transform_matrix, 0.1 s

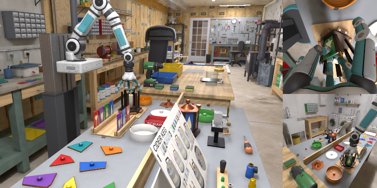R 455 52 134, 2 -3 -100, 51 -86 4, 3, tips 0 -8 146, 90 -29 144, 6 8 148, -6 8 148, -90 -29 145. Base. Camera 1043 -1468 554, -30 92 -26, 95 31 1
matrix: 0.861 0.509 0.023 0.455 0.509 -0.860 -0.028 0.052 0.005 0.036 -0.999 0.134; gripper: 0.003; thumb: 0.000 -0.008 0.146; index: 0.090 -0.029 0.144; middle: 0.006 0.008 0.148; ring: -0.006 0.008 0.148; little: -0.090 -0.029 0.145
base: 0.000 0.000 0.000

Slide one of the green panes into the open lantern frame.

matrix: 0.861 0.509 0.024 0.455 0.509 -0.860 -0.028 0.051 0.006 0.036 -0.999 0.135; gripper: 0.004; thumb: 0.000 -0.008 0.145; middle: 0.007 0.009 0.148; ring: -0.006 0.009 0.147; little: -0.090 -0.030 0.145
